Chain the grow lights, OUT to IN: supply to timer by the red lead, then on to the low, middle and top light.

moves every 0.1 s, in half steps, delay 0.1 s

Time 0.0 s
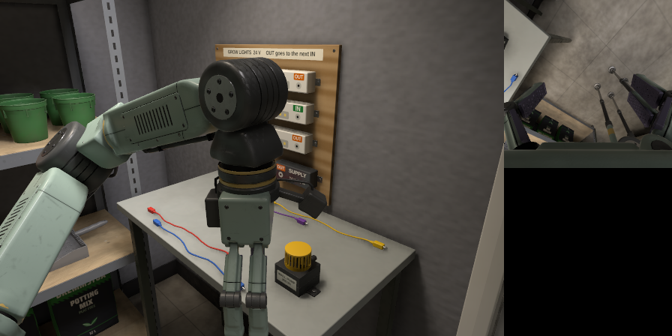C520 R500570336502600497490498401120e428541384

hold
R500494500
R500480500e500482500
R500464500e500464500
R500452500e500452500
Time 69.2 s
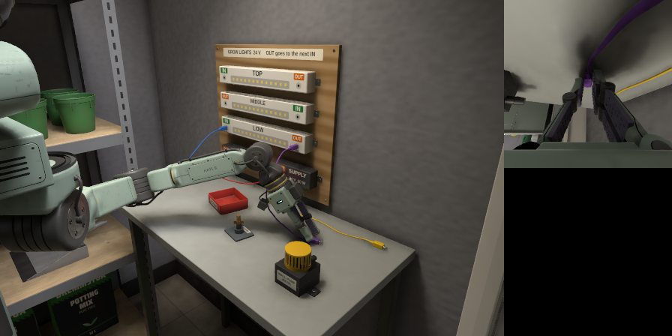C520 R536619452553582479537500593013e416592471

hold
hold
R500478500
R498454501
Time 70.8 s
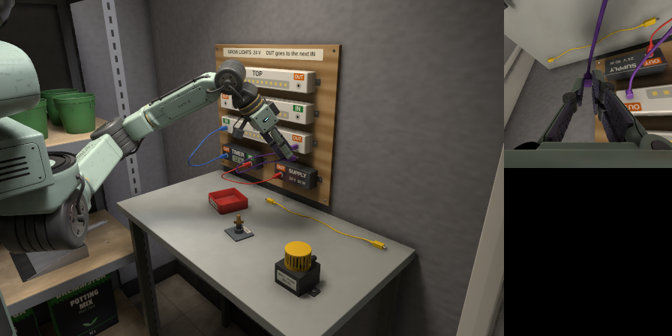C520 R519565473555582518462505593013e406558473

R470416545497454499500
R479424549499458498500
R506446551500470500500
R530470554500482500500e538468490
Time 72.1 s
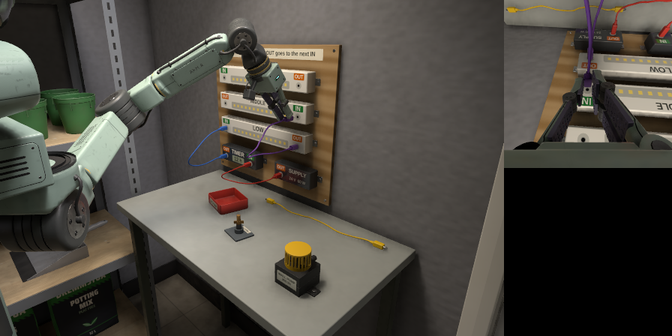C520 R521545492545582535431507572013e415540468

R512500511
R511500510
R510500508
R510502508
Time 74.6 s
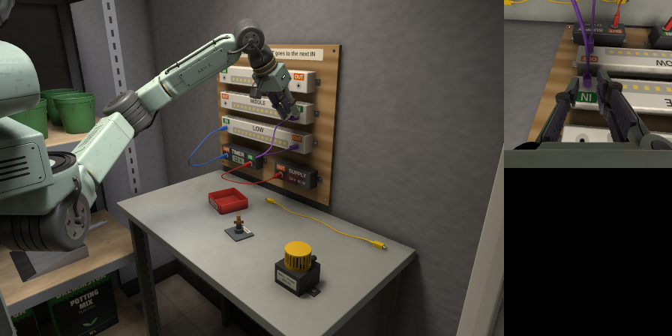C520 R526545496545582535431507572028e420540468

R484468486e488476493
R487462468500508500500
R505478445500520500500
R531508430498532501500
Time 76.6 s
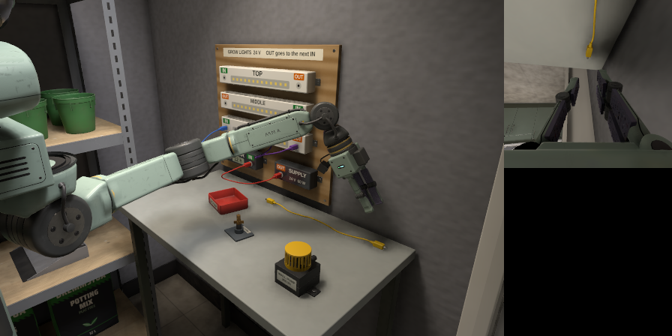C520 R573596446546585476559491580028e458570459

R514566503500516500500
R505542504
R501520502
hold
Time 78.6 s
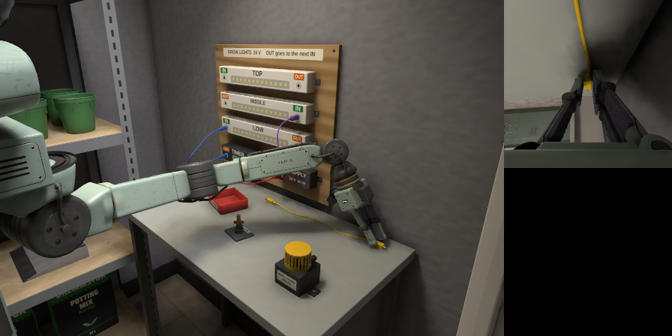C520 R578619448542585468570492571014e463581454

hold
hold
hold
hold
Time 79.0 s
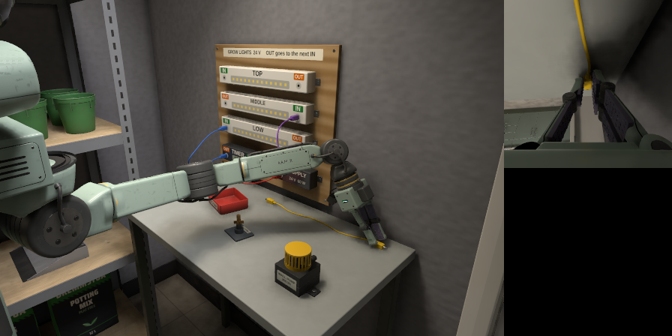C520 R578619448542585468570492571013e463581454

hold
R500474500
R496448498
R486424485498496501500
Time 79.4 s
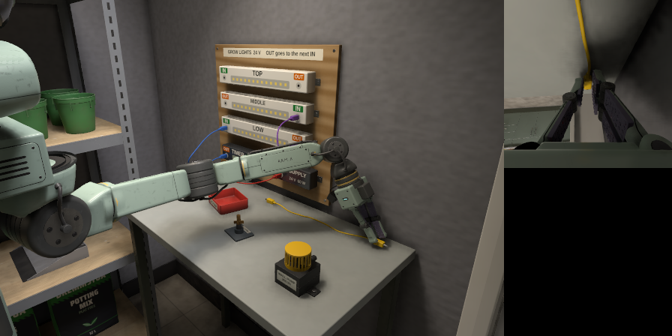C520 R578616448542585468570492571013e463580455

R476412473497494499500
R465408463496490498500e463466528
R456406457493488497500e460464530
R449408454493488497500e459466529
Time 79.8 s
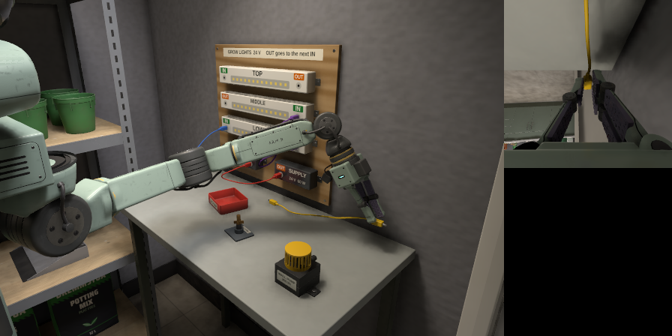C520 R572598442545584470565492575013e459573458

R446408454493488497500
R443412456496486498500
R441412457494484499500
R439412461493484497500e459460517
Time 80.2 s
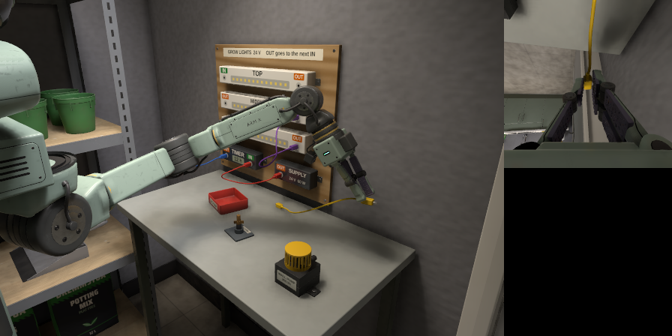C520 R560578432550582472557493582013e449567464

R434412464495484496500
R428414470496482498500
R426416474496482498500
R423418480496480498500e449452509
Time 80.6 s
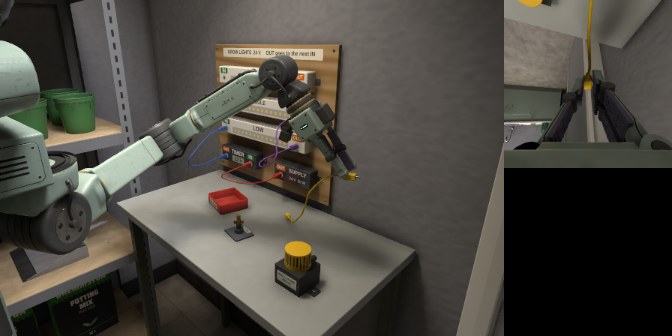C520 R546560425556580477545494589013e440558467

R419422488497480499500e443450508
R413426498497480499500e439454506
R408430509497478499500e434458504
R406436520498476501500e430462502
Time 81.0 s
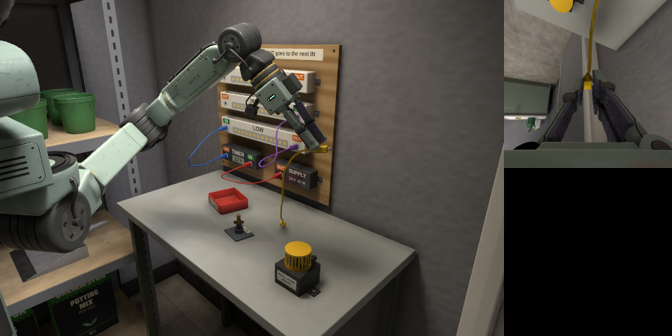C520 R528544423560578484531495595013e428549469

R406442527499476503500e429468500
R404448535501476502500e423474499
R402454544501476502500e420480497
R401460554499476503500e417484493
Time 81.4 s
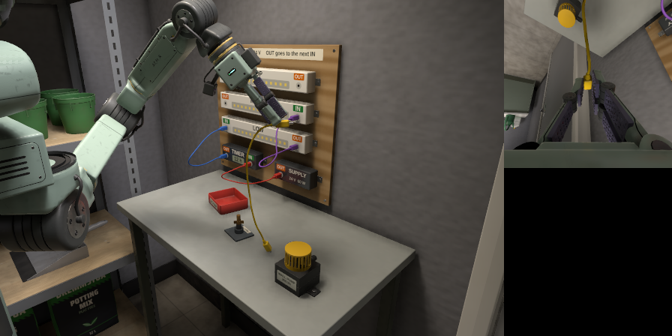C520 R508533429562578496514495599013e413542469

R405466559500476504500
R406470565500476504500
R408474568500476504500e412488481
R408478575500476504500e398482470
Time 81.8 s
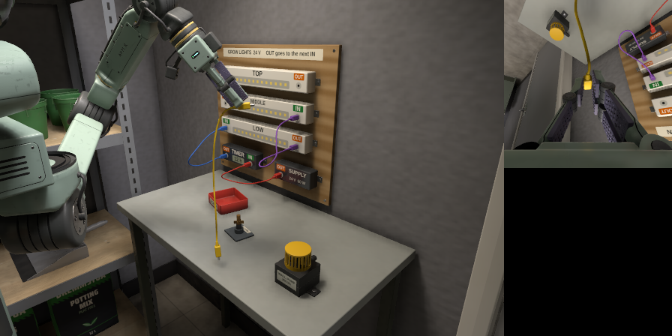C520 R488526441560580506497495600013e396540468

R409482577502476506500e406486468
R412486578502476506500e409486461
R419490581502476506500e420488461
R421494584502476506500e425490458
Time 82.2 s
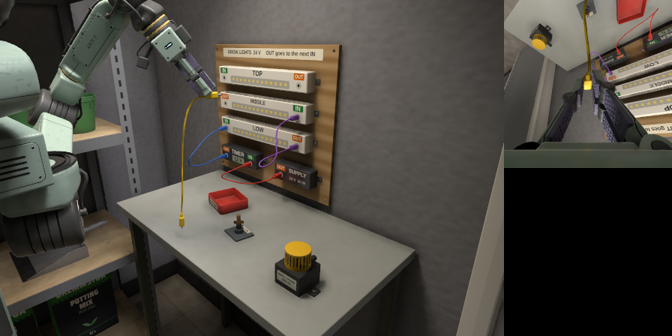C520 R469522457555582517480493598013e376537461

R422498586500478504500e433490458
R424500589502478506500e447496465
R430502590503476505500e465504479
R434508597502476506500e477506486
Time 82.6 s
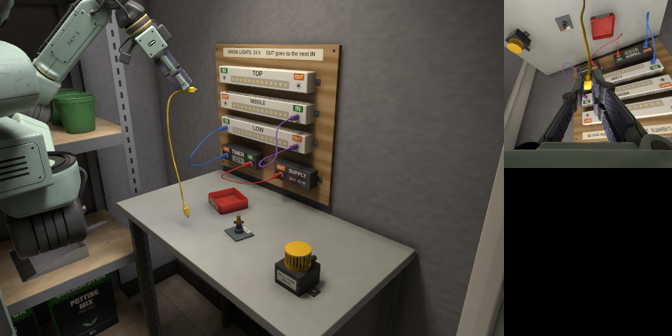C520 R453522476549583526464492593013e362536453

R440512600502478506500e482506490
R450516601503478505500e492502495
R456522606504476507500e498504501
R472528608504478507500e510504508
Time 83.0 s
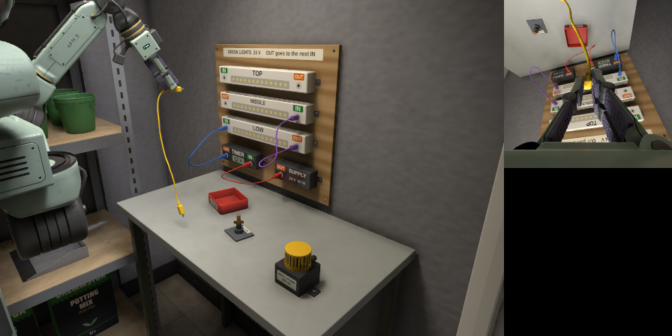C520 R441525497541585534450490586013e358537451

R486534608503480505500e520504516
R506540606505482504500e528504522
R522544605508484505500e536506527
R540546600508486505500e549506533
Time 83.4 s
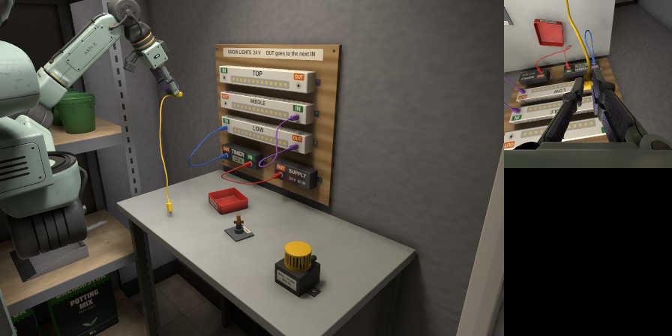C520 R438532519532586540439486578013e362538454

R553548594507488503500e558508534
R565546587507490503500e568516540
R571544581508492502500
R576534575
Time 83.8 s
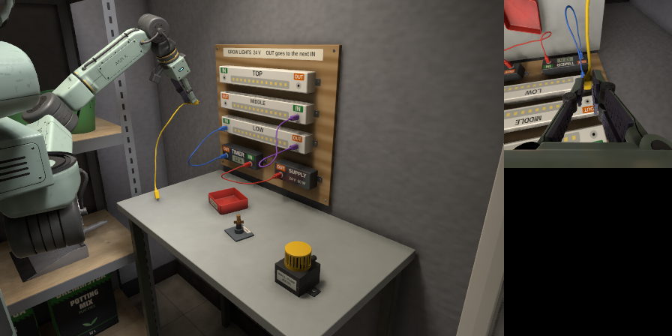C520 R449542539526585546433482572013e374540461

R575522566504498500500
R564510552
R547502536
R526498519503500501500
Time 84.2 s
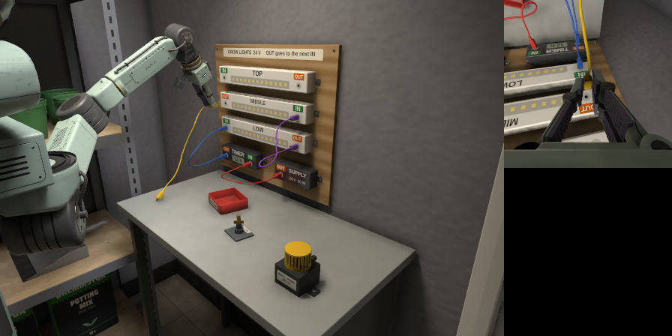C520 R462546552525584548432480571013e390541467

R515498505
hold
hold
hold
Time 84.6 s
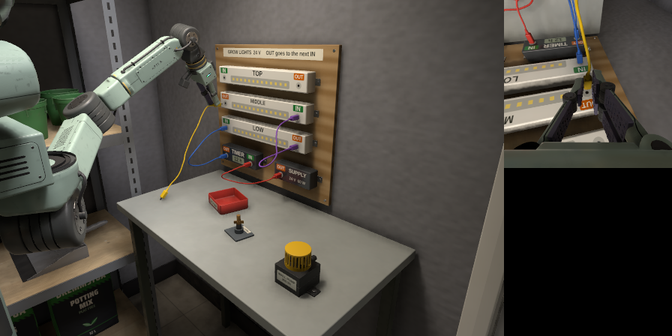C520 R464546553525584549432479570013e395541468

hold
hold
R505500504
R510498508500498500500
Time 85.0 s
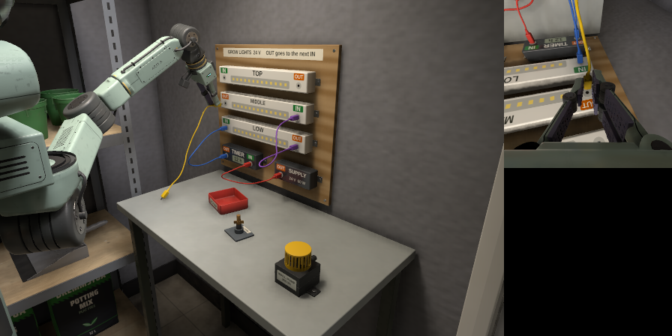C520 R465546553525584549432479571013e395541468

R511498510
R510498508
R508500509
R510502508
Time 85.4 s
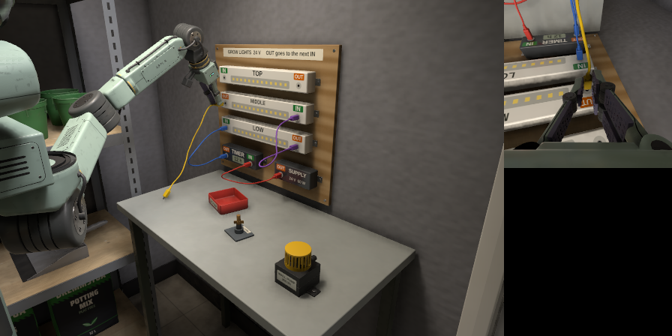C520 R467546555524584549432479570013e398540468

R510502508
R508502509
R512504511
R513506513
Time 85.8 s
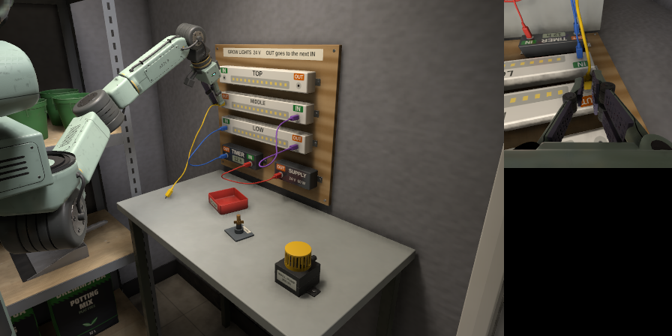C520 R468546556524584548432479570013e401540468

R514508515
R516510518
hold
hold
